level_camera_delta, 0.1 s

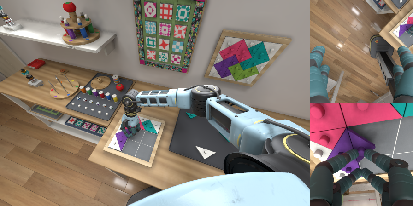R -133 633 285, -14 94 -32, 89 -2 -45, 7, tips 19 -12 131, 19 11 131, -19 6 130, -19 -5 130. L -515 133 174, 0 100 0, 93 0 36, 112, tips 19 66 131, 19 -66 131, -19 -66 131, -19 66 131. Base. Head -21 52. Camera 685, 0 79 61, 100 0 0

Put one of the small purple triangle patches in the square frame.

R499505502500499500493t500504498i500493497m500495498r500506497 L500500500500500500500 B500500500
